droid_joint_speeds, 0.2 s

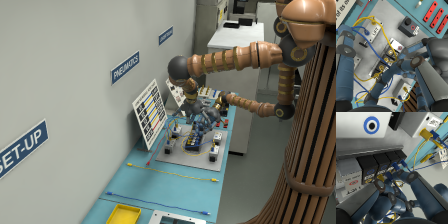R joints 29 -15 4 102 53 -89 -93, 480 -246 103, 41 67 -62, 33 52 79, 0, tips 0 29 136, 14 1 180, 0 -24 90, -13 -1 179. L joints 3 77 -121 89 -108 37 -4, 529 -237 180, 0 -39 -92, -18 -91 38, 0, tips 0 7 163, 124 0 174, 1 -7 162, -116 0 177. Torso joints 655. Base. Camera 252 1447 1071, 22 -87 -44, -97 -26 2

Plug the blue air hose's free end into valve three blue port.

[0.00, 0.01, 0.00, -0.05, 0.00, 0.03, -0.03, 1.00, 0.000, 0.000, 0.000, 0.000, 0.000, 0.000, 0.000, 0.000, 0.000, 0.000, 0.000, 0.000, -0.01, -0.02, -0.01, -0.03, 0.00, -0.01, -0.02, 1.00, 0.000, 0.000, 0.000, 0.000, 0.000, 0.000, 0.000, 0.000, 0.000, 0.000, 0.000, 0.000, 0.000, 0.000, 0.000, 0.00]
